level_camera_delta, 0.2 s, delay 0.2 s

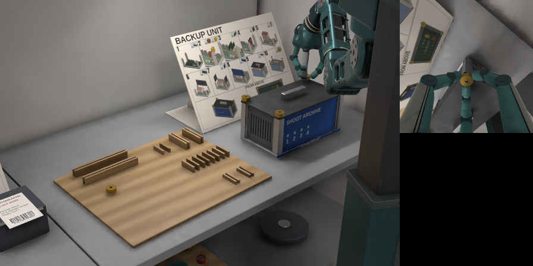R 322 675 1676, 1 100 -1, 65 -1 -76, 24, tips 0 -20 151, 19 11 151, -17 10 151. Base. Camera 816, 0 46 89, 100 1 0

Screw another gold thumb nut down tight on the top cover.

R500500501500427501481t500514493i482490491m518489490 B500500500
